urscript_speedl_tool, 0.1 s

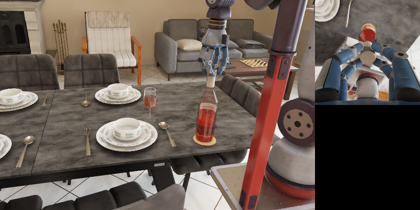R 207 285 930, 0 100 0, 82 0 58, 15, tips 19 -16 147, 18 15 147, -18 17 147, -18 -16 147. Base. Camera 1346, 1 42 91, 100 -3 0

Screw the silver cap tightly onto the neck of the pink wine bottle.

speedl(in_tool([0.000, 0.000, 0.000, 0.00, 0.00, 0.00]), a=5)
rq_move(132)
set_thumb([0.004, -0.039, -0.001])
set_index([0.000, 0.044, -0.007])
set_middle([0.000, 0.040, -0.007])
set_ring([0.000, -0.039, -0.003])
set_base([0.000, 0.000, 0.00])
